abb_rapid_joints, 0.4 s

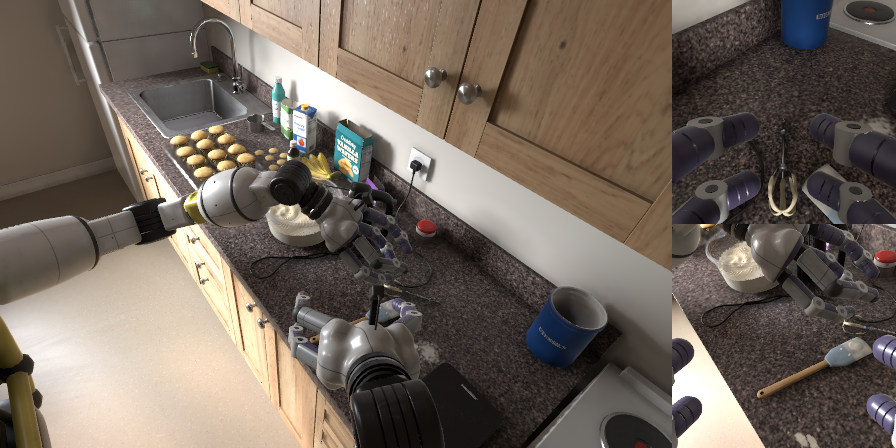R joints 69 46 -38 122 -94 74 -74, 675 -134 234, 43 70 -57, 82 -57 -8, 159, tips 29 -93 235, 29 92 235, -29 92 235, -29 -93 235. L joints 69 23 -49 88 -114 62 -89, 938 -2 119, 53 -66 -54, -78 -63 0, 44, tips 29 35 234, 29 -35 234, -29 -35 234, -29 35 234. Torso joints 530. Camera 348 -463 874, 48 58 -66, 80 -59 6
T_ROB_R: MoveAbsJ [69.0,46.0,-38.3,121.6,-94.4,73.7,-74.1], vmax, fine, tool0;
T_ROB_R: g_MoveTo 159.4;
T_ROB_R: Set_thumb [29.5,-92.7,234.7];
T_ROB_R: Set_index [29.5,92.4,234.8];
T_ROB_R: Set_middle [-29.5,92.3,234.8];
T_ROB_R: Set_ring [-29.5,-92.5,234.8];
T_ROB_L: MoveAbsJ [68.8,22.7,-49.4,88.1,-114.4,62.1,-89.2], vmax, fine, tool0;
T_ROB_L: g_MoveTo 43.5;
T_ROB_L: Set_thumb [29.5,34.6,234.4];
T_ROB_L: Set_index [29.5,-34.5,234.4];
T_ROB_L: Set_middle [-29.5,-34.5,234.4];
T_ROB_L: Set_ring [-29.5,34.8,234.4];
Set_torso [530.3];

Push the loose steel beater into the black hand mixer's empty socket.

T_ROB_R: Set_thumb [29.5,-92.5,234.2];
T_ROB_R: Set_index [29.5,92.5,234.5];
T_ROB_R: Set_middle [-29.5,92.5,234.5];
T_ROB_R: Set_ring [-29.5,-93.1,234.5];
T_ROB_L: MoveAbsJ [67.2,20.0,-51.3,83.7,-115.9,58.4,-91.4], vmax, fine, tool0;
T_ROB_L: g_MoveTo 43.9;
T_ROB_L: Set_thumb [29.5,34.6,234.9];
T_ROB_L: Set_index [29.5,-34.9,234.7];
T_ROB_L: Set_middle [-29.5,-34.9,234.7];
T_ROB_L: Set_ring [-29.5,35.3,234.7];
